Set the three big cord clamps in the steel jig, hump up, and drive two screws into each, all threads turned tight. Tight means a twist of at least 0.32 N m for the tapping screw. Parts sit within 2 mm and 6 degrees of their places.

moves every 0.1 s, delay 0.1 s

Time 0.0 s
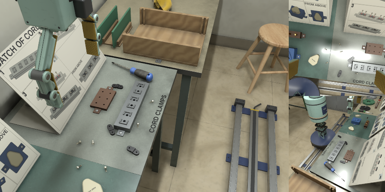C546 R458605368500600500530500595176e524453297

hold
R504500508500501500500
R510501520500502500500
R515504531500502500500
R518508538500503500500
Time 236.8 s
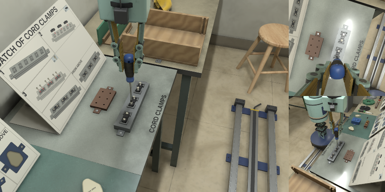C546 R486628410501600501596499471032e531471329

R498505500500542501500
R499505500500541501500
R498505501500541501500
R499505501500541501500
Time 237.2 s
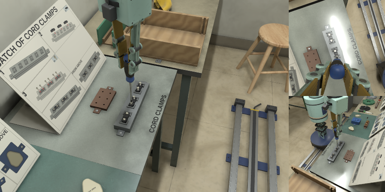C546 R485628411501600500561499421032e530472329

R499505501501541501500
R500505501501541501500
R500505501501541501500
R500505502500542501500
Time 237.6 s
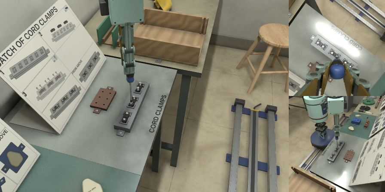C546 R485628411501600500505500400032e530472329

R500505502500542501500
R500505501501541501500
R501505501501541500500
R501505501501531500500
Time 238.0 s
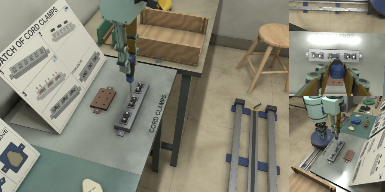C546 R485628412500600500447500415032e531472330

R500505500501515500500
hold
hold
R500504500500500500500
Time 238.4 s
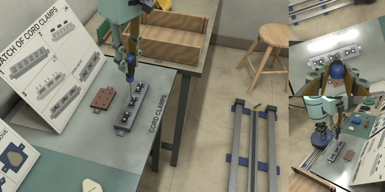C546 R485628412500600500431500427032e531472330

R500499500500495501500
R500494499500488500500
R500493498500476500500
R499497499500465500500
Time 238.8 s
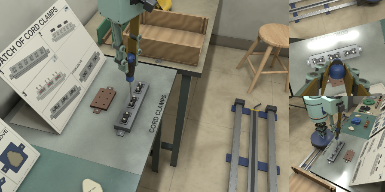C546 R485627412500600500439500421032e531471329

R499500499500460500500
R499500498500460500500
R500499498500460500500
R500500498500460500500
